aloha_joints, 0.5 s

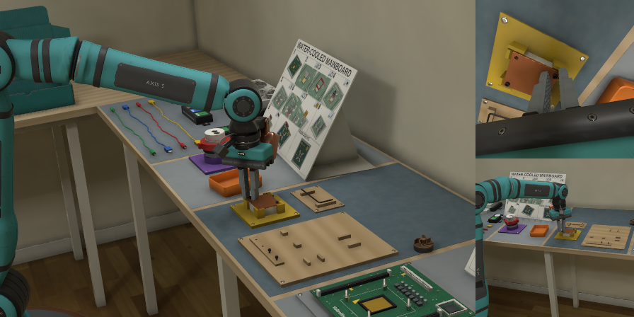R joints -39 5 104 0 71 -59, 551 401 35, 0 0 -100, -99 -14 0, 13. Camera 1596 -920 763, -59 73 -35, 79 60 -8
[-0.689, 0.089, 1.819, -0.007, 1.231, -1.023, 0.12]

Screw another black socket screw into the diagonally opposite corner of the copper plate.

[-0.688, 0.090, 1.817, -0.006, 1.234, -2.285, 0.12]
